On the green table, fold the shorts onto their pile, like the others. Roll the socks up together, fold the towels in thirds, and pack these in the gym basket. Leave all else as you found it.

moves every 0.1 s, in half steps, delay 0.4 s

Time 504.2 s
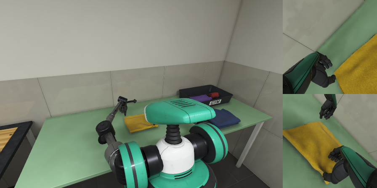C527 R525684480504600494447507584050t515514624i521580625m504579625r487580622l472582610e614660440 L464681506501600497515497401030t515475624i521431625m504430625r487430622l472428609e448639401

R504478488
R504468490
R503456494
R502446498e494476513
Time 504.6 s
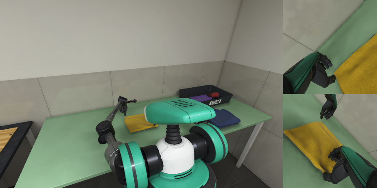C527 R526684478504600494447507584050t515514624i521580625m504579625r487580622l472582609e615660439 L464681506501600497515497401030t515475624i521431625m504430625r487430622l472428609e448639401

R501442506e490472515
R500448514
R497456520
R497472518
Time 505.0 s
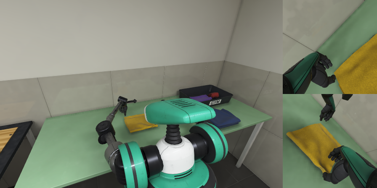C527 R527678477504600494447507584050t515514624i521580625m504579625r487580622l472582609e615658440 L464681506501600497515497401030t515475624i521431625m504430625r487430622l472428609e448639401

hold
hold
hold
R496502514502502500500t500503500i500497500m500498500r500497500l500498500 L502498498
